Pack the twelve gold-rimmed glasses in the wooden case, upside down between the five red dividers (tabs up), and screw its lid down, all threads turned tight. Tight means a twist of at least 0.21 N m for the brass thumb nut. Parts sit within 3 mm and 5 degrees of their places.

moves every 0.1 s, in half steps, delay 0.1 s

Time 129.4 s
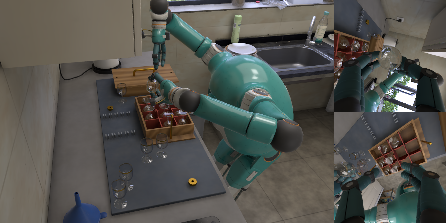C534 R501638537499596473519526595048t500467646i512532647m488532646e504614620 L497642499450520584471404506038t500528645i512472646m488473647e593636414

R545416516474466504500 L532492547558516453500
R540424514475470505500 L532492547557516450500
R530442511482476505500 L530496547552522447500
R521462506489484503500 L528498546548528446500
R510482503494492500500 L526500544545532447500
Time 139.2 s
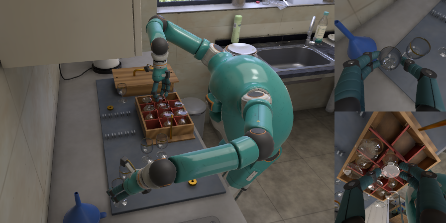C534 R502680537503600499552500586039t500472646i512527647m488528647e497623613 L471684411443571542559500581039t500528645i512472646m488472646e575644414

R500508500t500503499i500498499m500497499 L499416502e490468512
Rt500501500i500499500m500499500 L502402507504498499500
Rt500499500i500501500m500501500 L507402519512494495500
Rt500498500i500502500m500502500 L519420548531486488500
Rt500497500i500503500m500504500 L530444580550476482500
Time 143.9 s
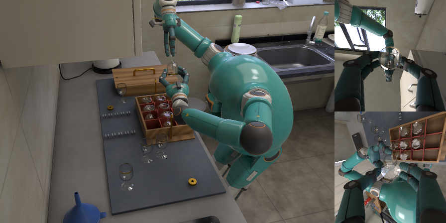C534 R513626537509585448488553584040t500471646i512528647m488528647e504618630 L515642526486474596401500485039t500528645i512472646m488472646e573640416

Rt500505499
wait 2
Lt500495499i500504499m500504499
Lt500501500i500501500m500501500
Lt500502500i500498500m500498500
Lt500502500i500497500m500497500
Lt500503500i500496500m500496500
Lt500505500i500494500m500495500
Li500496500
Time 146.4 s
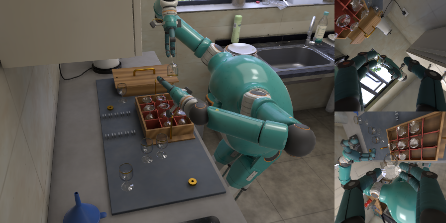C534 R513628537507587451492549587039t500472645i512528646m488528647e505617629 L507642497452506587443422474060t500539645i512462646m488462646e602639413

R511536503523528494500 L479508425439480544500
R511538503525532495500e510476480 L480510423437482541500
R510538503526532496500e509474476 L480514423434486538500
R510538503527532494500e507478471 L478516420431490535500e516504503
R510538503527532494500 L477518418428494530500
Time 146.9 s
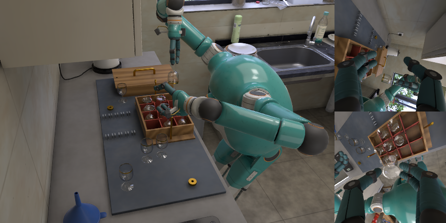C534 R516638539500596471519528594039t500472645i512528646m488528647e507612625 L502645477432529568480404521060t500539645i512462646m488462646e612638415

R509540505527532494500 L475520417426496523500
R511540505526530496500 L475522417425500519500
R509542505525530495500 L473526417424504517500
R508548502520526496500 L472528412423508512500
R504560501513516498500 L473532410424512504500
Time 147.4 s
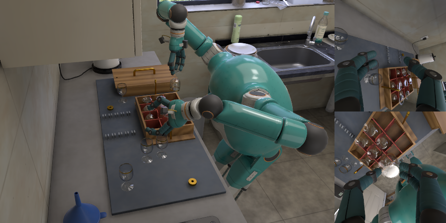C534 R518649540499600495547505588039t500472645i512528646m488528647e507608616 L495652453424552540498437578060t500539645i512462646m488462646e611638415

R502560501507508498500 L471538410424516496500
R500550500 L471546412425516492500
R500530500 L474560427439514494500
R500512500 L483580453461508497500
L492580477482504499500
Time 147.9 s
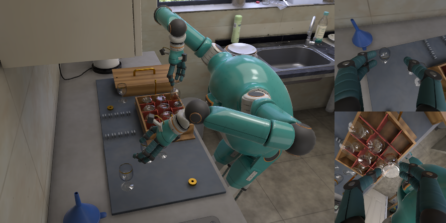C534 R519661541500600500552500586039t500472645i512528646m488528647e504611614 L487665431429570511510495599060t500539645i512462646m488462646e602638414

L498560493494502500500
L498536499
hold
R500500500
L500500500
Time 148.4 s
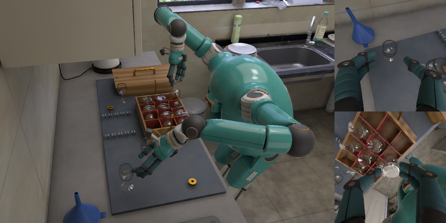C534 R519661541500600500552500586039t500472645i512528646m488528647e504612614 L486677429430571508511500599060t500539645i512462646m488462646e602639413

hold
R498506499 L492508500
R496516499502500499500 L475522501
R496530499e495506494 L461534503
R496544499502500499500e492510498 L459538504
R498552499 L467534505t500498500i500501500m500501500e465502500
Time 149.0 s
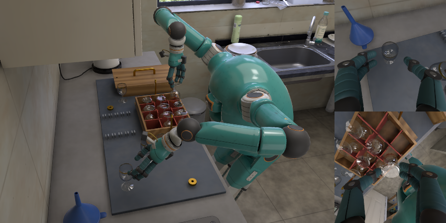C534 R518665541501600501552499586039t500472645i512528646m488528647e503613613 L482681429430571508511500599060t500539645i512462646m488462646e597640413

R500556500 L474526503t500495500i500504500m500504500
R502550501 L483516501i500505500m500505500
R500540500 Lt500495500m500505500
R500524500 L498502499t500495500i500505500m500505500
Lt500495500i500505500m500505500
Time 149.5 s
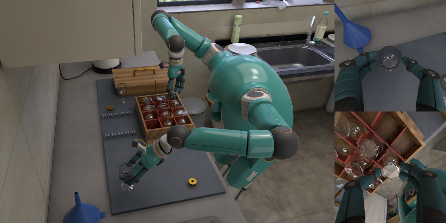C534 R518678540501600501552498586039t500472645i512528646m488528647e500617613 L476687430430571508511500599051t500535646i512466646m488466646e591641412

Lt500495500m500505500
R500500500 Lt500495500i500505500m500505500
Lt500495500i500505500m500505500
Lt500499500i500500501m500501500
Lt500496499i500502500m500503500
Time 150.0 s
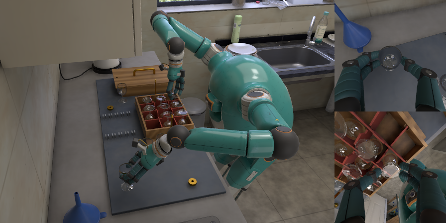C534 R518679541501600501551498586039t500472645i512528646m488528647e500618613 L476687430430571508511500599041t500529646i512471647m488471647e591641412

Lt500492498i500505499m500506499
L500500500t500489497i500508498m500508498
hold
Lt500489497i500508498m500509498
R500500500 L500488500
R498504499499500498500 L500470500
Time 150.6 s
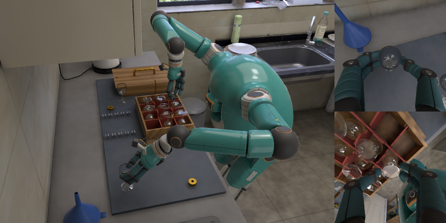C534 R518679541501600501552498586039t500472645i512528646m488528647e500618613 L476687430430571508511500599039t500528645i512472647m488472647e591641412

R498508499 L500446500
R498510499 L499422502
R500506500t500502500i500498500m500497500 L501406504502498501500
Rt500501500i500499500m500499500 L503398509506498500500
Rt500499500i500502500m500502500 L512410529525494501500
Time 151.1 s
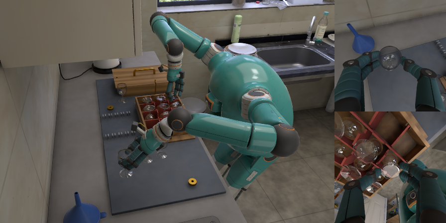C534 R518681540502600501552498586040t500471646i512528646m488528647e499619613 L476668431430571508510499599039t500528645i512472646m488472647e591639413

R500500500t500497500i500503500m500503500 L526432558549488504500
Ri500503500m500503500 L537450578565484507500
L538460587571482507500
R500490500t500498500 L538468587575484502500
R500472500 L536474586575488496500
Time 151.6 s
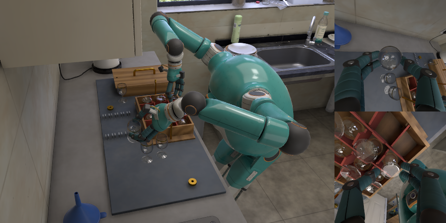C534 R518681540502600501551498586046t500469646i512531647m488531647e499619613 L484652449424557532500450587039t500528645i512472646m488472647e598637413

R500448500 L536476582574494489500
R500426500 L534480579574498483500
R499410502493492502500i500501500 L532482579573502478500
R497404503484480504500e523474528 L532484579572504476500
R493406504477472506500e522482538 L532486579569506473500
